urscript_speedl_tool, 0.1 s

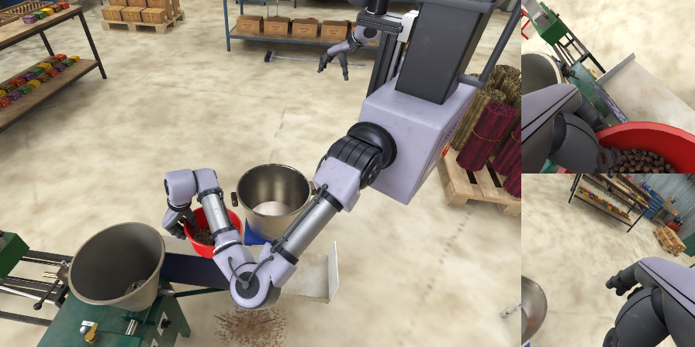R 282 545 1156, 0 100 0, -74 0 67, 96, tips 15 -12 123, 26 105 124, 5 106 125, -16 106 122, -40 102 103. L -225 783 582, 41 91 -7, 88 -41 -23, 0, tips 15 -37 124, 21 -49 125, 5 -51 125, -11 -47 121, -28 -48 109. Base. Camera 1698, -1 69 73, 100 1 0

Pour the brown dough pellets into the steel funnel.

speedl(in_tool([0.000, 0.000, 0.000, 0.00, 0.00, 0.00]), a=5) # right
rq_move(0) # right
set_thumb([0.000, 0.000, 0.000]) # right
set_index([0.000, 0.000, 0.000]) # right
set_middle([0.000, 0.000, 0.000]) # right
set_ring([0.000, 0.000, 0.000]) # right
set_little([0.000, 0.000, 0.000]) # right
speedl(in_tool([-0.129, -0.069, -0.180, 0.18, -0.16, -0.15]), a=5) # left
rq_move(255) # left
set_thumb([0.000, 0.000, 0.000]) # left
set_index([0.000, 0.000, 0.000]) # left
set_middle([0.000, 0.000, 0.000]) # left
set_ring([0.000, -0.013, 0.017]) # left
set_little([0.000, 0.000, 0.000]) # left
set_base([0.000, 0.000, 0.00])
